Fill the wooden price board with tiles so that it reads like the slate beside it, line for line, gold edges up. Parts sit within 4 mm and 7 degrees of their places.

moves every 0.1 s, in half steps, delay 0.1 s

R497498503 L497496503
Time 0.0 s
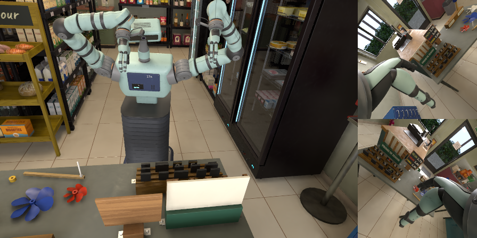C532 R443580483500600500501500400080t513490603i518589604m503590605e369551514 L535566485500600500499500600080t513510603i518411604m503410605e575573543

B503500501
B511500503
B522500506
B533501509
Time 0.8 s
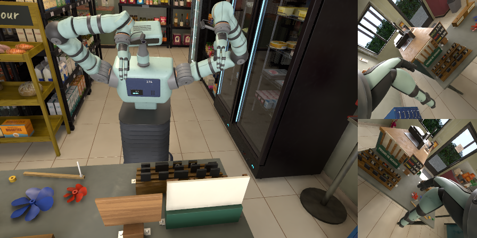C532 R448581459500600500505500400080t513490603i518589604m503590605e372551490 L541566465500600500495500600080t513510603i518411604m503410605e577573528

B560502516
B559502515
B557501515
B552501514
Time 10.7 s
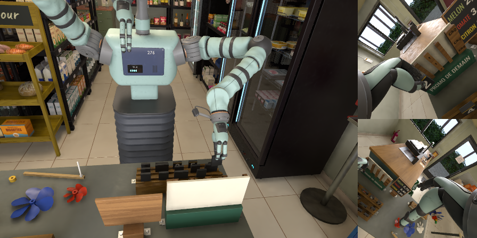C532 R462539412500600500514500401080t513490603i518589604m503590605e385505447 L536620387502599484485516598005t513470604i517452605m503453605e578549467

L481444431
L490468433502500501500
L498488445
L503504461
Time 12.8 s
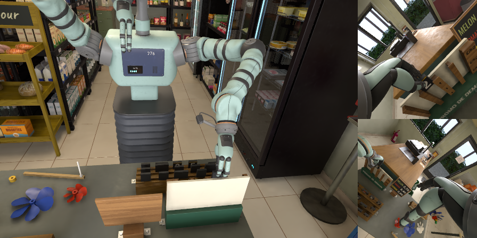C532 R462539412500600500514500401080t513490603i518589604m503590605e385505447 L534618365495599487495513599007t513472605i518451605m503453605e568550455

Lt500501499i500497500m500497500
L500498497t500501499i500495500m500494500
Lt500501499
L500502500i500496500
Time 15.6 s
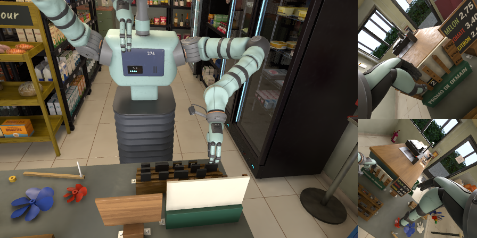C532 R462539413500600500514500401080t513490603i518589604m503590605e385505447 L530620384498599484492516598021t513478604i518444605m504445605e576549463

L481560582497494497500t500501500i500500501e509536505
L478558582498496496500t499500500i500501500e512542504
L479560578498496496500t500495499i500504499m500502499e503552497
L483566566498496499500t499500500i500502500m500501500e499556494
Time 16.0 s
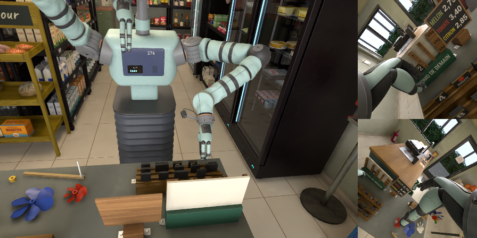C532 R462539412500600500514500401080t513490603i518589604m503590605e385505447 L525633402501598481488519598018t513477604i518445606m504446605e579558465

L488560547498496499500t500499500m500499500
L493548525m500499500
L497532510i500499500
L497514503
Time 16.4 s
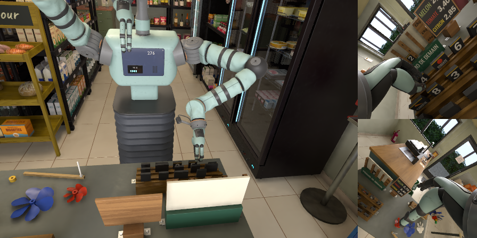C532 R462539412500600500514500401080t513490603i518589604m503590605e385505447 L523647412503598480486520597015t512475604i518447606m504446605e578569464

L499502502
hold
hold
hold
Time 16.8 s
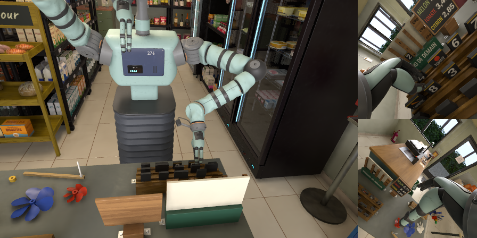C532 R462539412500600500514500401080t513490603i518589604m503590605e385505447 L523649413503598480486520597016t512475604i518446605m504446605e578571464

L499512502498498499500t500501500i500499500m500499500
L499528502t500498500i500503500m500502500
L499534502t500496500i500505500m500504500
L499530502497500500500e492522494
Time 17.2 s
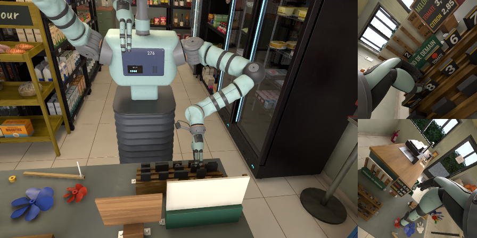C532 R462539412500600500514500401080t513490603i518589604m503590605e385505447 L523653412503598480485520597015t512474604i518447606m504447605e578574464

L500516503t500496500i500505500m500504500
Lt500496500m500504500
Lt500499500i500502499m499500500
L499494502t501495498i500504498m500500499
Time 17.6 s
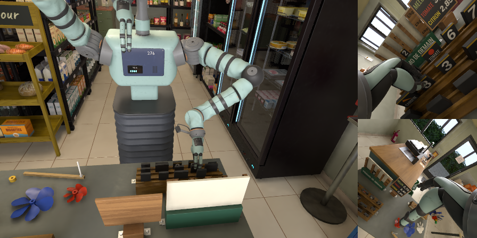C532 R462539412500600500514500401080t513490603i518589604m503590605e385505447 L523657412503598479485522596007t513471605i518451606m504451605e577577463

L499480502t501491496i500506497m500501498
L497462500t501490497m500502499
L497434500t501491497i499506498m500503499
L497408497e509436508
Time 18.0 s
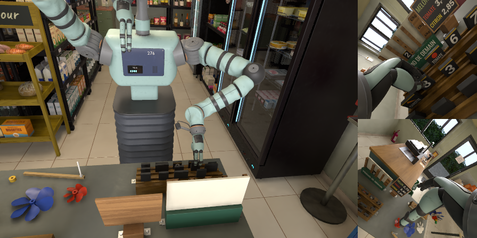C532 R462539412500600500514500401080t513490603i518589604m503590605e385505447 L523651412503598479485522596006t513470604i518452605m503450604e578574464

L497400482501500498500e503426503
L494404462503500500500e494432498
L492418440504500501500e484440487
L491430421504500501500
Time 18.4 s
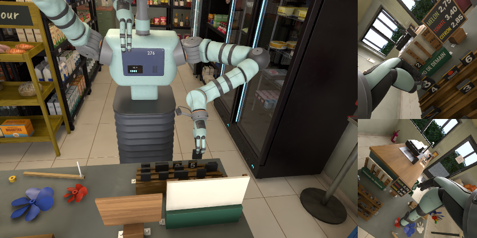C532 R462539413500600500514500401080t513490603i518589604m503590605e385505447 L523631406503598480485520597005t513470604i517452605m503451604e579560465

L490436413504500501500
L490438413504500501500
L489440414504502501500
L491442416503502500500
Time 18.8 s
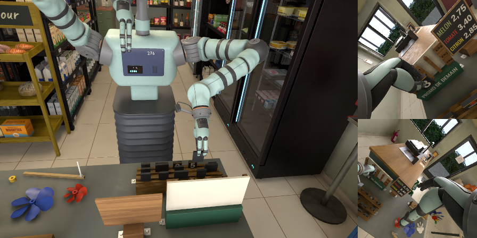C532 R462539412500600500514500401080t513490603i518589604m503590605e385505447 L521618387502599485485516598005t513470604i517452605m503451604e573550459

L495458419503500500500
L499480425e458498463
L502498443500500500500
L504508463
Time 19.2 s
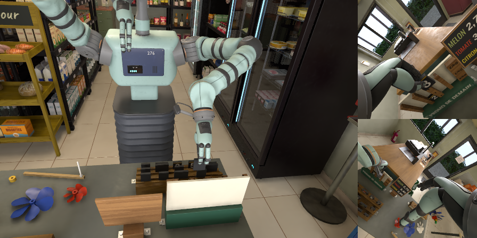C532 R462539412500600500514500401080t513490603i518589604m503590605e385505447 L520610369502599487485513598005t513470604i517452605m503451604e564547452

L504508483
L501502496
hold
hold
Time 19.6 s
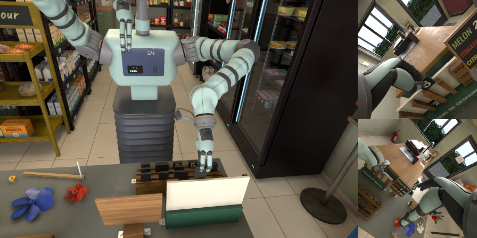C532 R462539412500600500514500401080t513490603i518589604m503590605e385505447 L520612365502599487486513598005t513470604i517452605m503451604e561549450

hold
hold
hold
hold
hold
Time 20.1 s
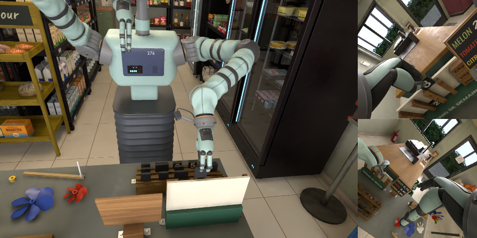C532 R462539412500600500514500401080t513490603i518589604m503590605e385505447 L520612365502599487486513598005t513470604i517452605m503451604e561550450

hold
L501500498497498500500
L501504496496496499500
L500510497
L500518500t500494498i500505498
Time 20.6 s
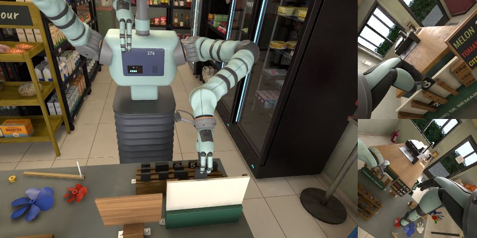C532 R462539412500600500514500401080t513490603i518589604m503590605e385505447 L521614364503599485484515598005t513470604i517452605m503451604e561550449

L499520502t500498500i500502500m500501500
L499518502t500501500i500499500m500499500
L501510496t500501500i500498500m500498500
L502502488t500501500i500498500m500497500
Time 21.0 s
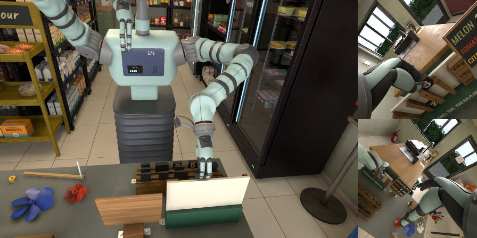C532 R462539412500600500514500401080t513490603i518589604m503590605e385505447 L521618364503599485484515598008t512471604i517451605m503450605e561553448

L500498490t500502500i500497500m500497500
L501498496502500501500t501501499i500496500m500496500
L500500497
L500502497
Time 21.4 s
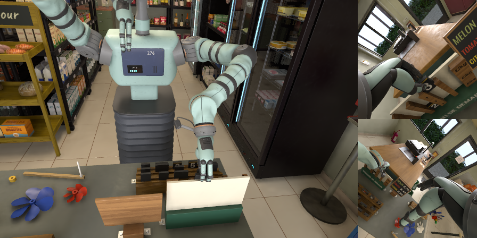C532 R462539413500600500514500401080t513490603i518589604m503590605e385505447 L521618362502599486484514598017t512477605i517448605m503447605e560554447

L500508500
L499518502t501496499
L499532502t501495499
L499542502t501494499
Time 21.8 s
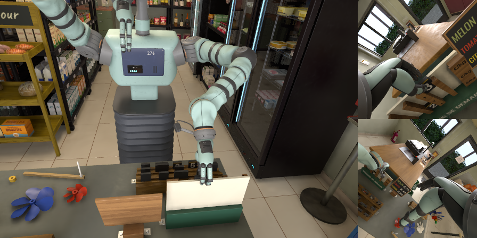C532 R462539413500600500514500401080t513490603i518589604m503590605e385505447 L521622362502599486484514598020t513479604i517447605m503445605e559556447

L500548500t501494499
L500548500t500497499i500495500m500497500
L500536500t500501499i500492500m500493500
L500524500t500503499e491514492
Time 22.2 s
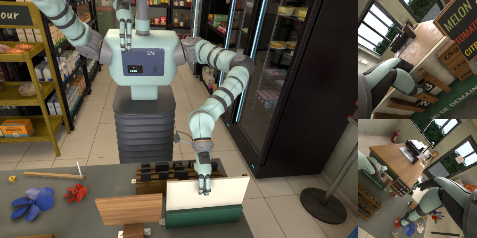C532 R462539412500600500514500401080t513490603i518589604m503590605e385505447 L521632362502599486484514598021t513479604i517445605m503444605e558562446

Lt500503500
L499500502t501503500
hold
hold
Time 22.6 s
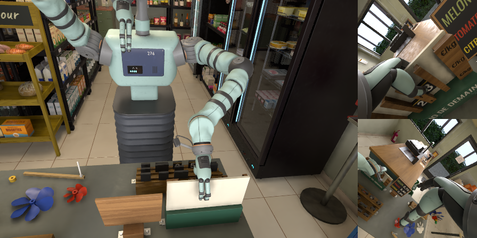C532 R462539412500600500514500401080t513490603i518589604m503590605e385505447 L521635361502599486484514598031t513482604i517439605m503439605e558564445

Lt500500501m500500501
hold
L499488504
L497476510
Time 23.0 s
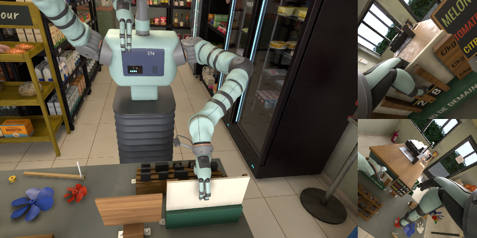C532 R462539412500600500514500401080t513490603i518589604m503590605e385505447 L521635362502599486484514598032t513483604i517439605m503438605e558564445

L497452510
L499422507
L491410511t499499500i500501500m500501500
L475416521t500495499i500502500m500502499e498450506
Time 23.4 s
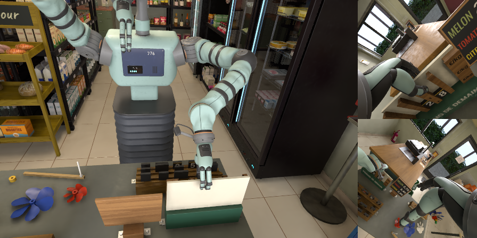C532 R462539412500600500514500401080t513490603i518589604m503590605e385505447 L521622363502599486484515598031t513483605i517439605m503439606e560558447

L457448537t500498500m500503500e493462502
L439492554498500499500t500495500i500504500m500505500e491482498
L430524562i500504500m500505500
L429538563498502499500t500496500i500504500m500505500
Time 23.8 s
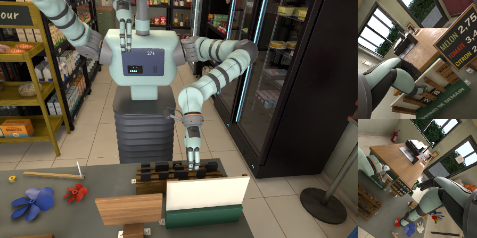C532 R462539412500600500514500401080t513490603i518589604m503590605e385505447 L510616372503599485484516597024t513479604i517442605m503442605e560550448

L430546562t500499500i501500500m500501500
L430548562499500502500t500495499i500503500m500502500
L432546563497500500500t500499500i500502500
L432546563498502499500t500498500i500502500
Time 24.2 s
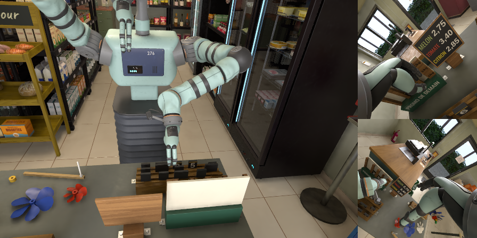C532 R462539412500600500514500401080t513490603i518589604m503590605e385505447 L495626386503599483484517597017t513475604i518445605m503445605e554555444

L430546562498502499500t500495499i500504499m500503499e447532473
L430546562t500499500i500501500m500501500e443538475
L435548558497500500500t500501500m500499500e441542478
L447554550
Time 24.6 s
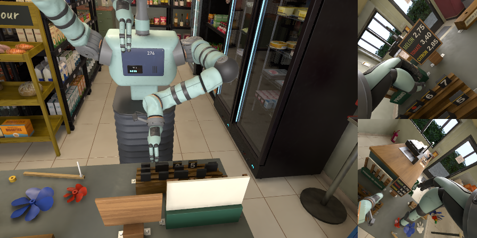C532 R462539412500600500514500401080t513490603i518589604m503590605e385505447 L480637399503598482486519597012t513472604i518447605m503448605e543563438

L464554535500502500500m500499500
L483542517500502500500
L494528508
L500512503
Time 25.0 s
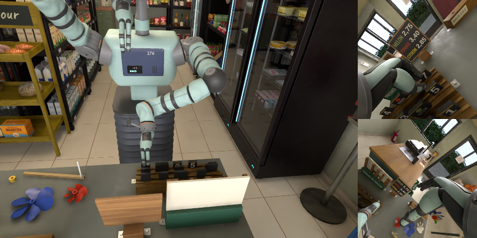C532 R462539412500600500514500401080t513490603i518589604m503590605e385505447 L473648405503598481486520597016t513475604i518447605m503446605e534572436

hold
L500498503
L500498503
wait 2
L500512503t500501500i500498500m500499500
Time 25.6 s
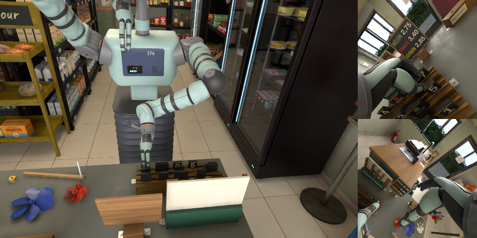C532 R462539412500600500514500401080t513490603i518589604m503590605e385505447 L473649405503598481486519597016t513475604i518447605m503446605e533574436

L500528503t500498500i500502500m500503500
L500532503497500500500t500496500i500504500m500505500
L500530503e490520502
L500518503t500496500i500505500m500505500
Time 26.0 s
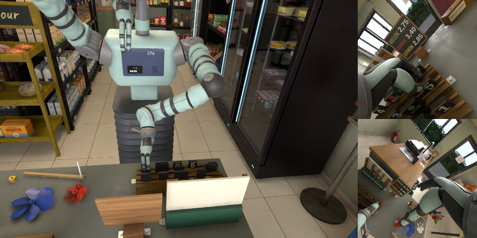C532 R462539412500600500514500401080t513490603i518589604m503590605e385505447 L473655405503598480486520597013t513474604i518448605m503448605e533578436

Lt500496500i500504500
Lt499500500i500502500m500501500
L500494500t500497499i500502499m500501499
L500482500t501493497i500504498m500502498
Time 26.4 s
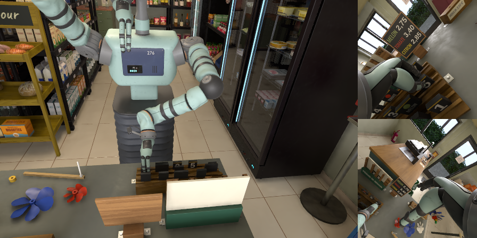C532 R462539412500600500514500401080t513490603i518589604m503590605e385505447 L473657405503598480486520597007t513471605i518452606m503452606e532580437

L502464501t501489496i500505497m500503498
L500436503t501490497i500505498
L502414501i499506498e514440496
L513406490m501503499e518428499
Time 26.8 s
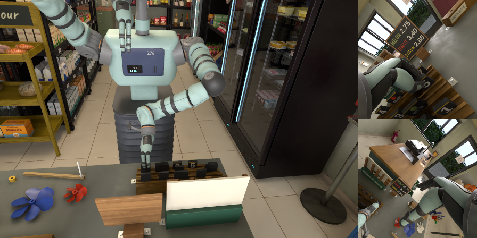C532 R462539412500600500514500401080t513490603i518589604m503590605e385505447 L473649405503598480486520597005t513470604i518452605m503452605e534575436

L526408477503498500500
L543422460i500506498
L557438445503500500500
L563446440504500501500
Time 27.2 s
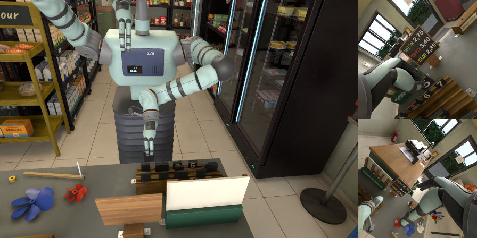C532 R462539412500600500514500401080t513490603i518589604m503590605e385505447 L479631400503598481486519597005t513470604i517452605m504452605e541560438

L566450440504500501500
L564450439503500500500
L563450440503500500500
L563450440503500500500e525474520
